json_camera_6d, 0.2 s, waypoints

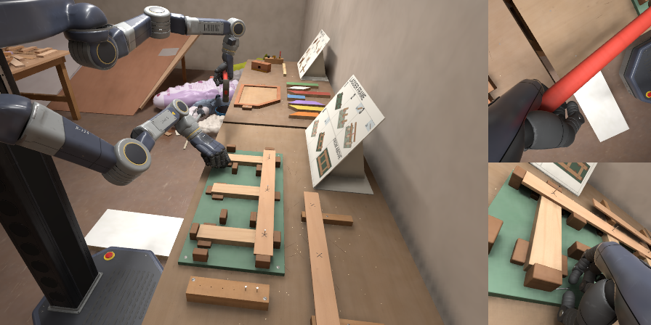R -94 21 995, 10 86 50, 90 13 -41, 3, tips 17 34 106, 18 61 108, 6 43 74, -10 40 66, -22 39 60. L -137 -344 1216, -81 53 23, -58 -72 -39, 0, tips 35 -65 102, 21 -42 64, 5 -40 64, -10 -37 60, -22 -34 57. Base. Camera 573, 3 -84 -55
{"right": {"position": [-0.094, 0.021, 0.995], "rotation": [0.413, -0.493, 0.766, 0.905, 0.126, -0.407], "gripper": 0.003, "thumb": [0.017, 0.034, 0.106], "index": [0.018, 0.061, 0.108], "middle": [0.006, 0.043, 0.074], "ring": [-0.010, 0.040, 0.066], "little": [-0.022, 0.039, 0.060]}, "left": {"position": [-0.137, -0.344, 1.216], "rotation": [0.040, 0.451, -0.892, -0.580, -0.716, -0.388], "gripper": 0.000, "thumb": [0.035, -0.065, 0.102], "index": [0.021, -0.042, 0.064], "middle": [0.005, -0.040, 0.064], "ring": [-0.010, -0.037, 0.060], "little": [-0.022, -0.034, 0.057]}, "base": [0.000, 0.000, 0.000]}

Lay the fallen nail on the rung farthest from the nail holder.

{"right": {"position": [-0.093, 0.025, 0.997], "rotation": [0.414, -0.491, 0.767, 0.904, 0.127, -0.407], "gripper": 0.000, "thumb": [0.017, 0.037, 0.107], "index": [0.018, 0.057, 0.108], "middle": [0.006, 0.044, 0.074], "ring": [-0.010, 0.040, 0.066], "little": [-0.021, 0.039, 0.060]}, "left": {"position": [-0.136, -0.344, 1.215], "rotation": [0.039, 0.434, -0.900, -0.586, -0.720, -0.372], "gripper": 0.000, "thumb": [0.034, -0.066, 0.101], "index": [0.020, -0.044, 0.061], "middle": [0.006, -0.042, 0.063], "ring": [-0.012, -0.044, 0.052], "little": [-0.023, -0.041, 0.048]}, "base": [0.000, 0.000, 0.000]}
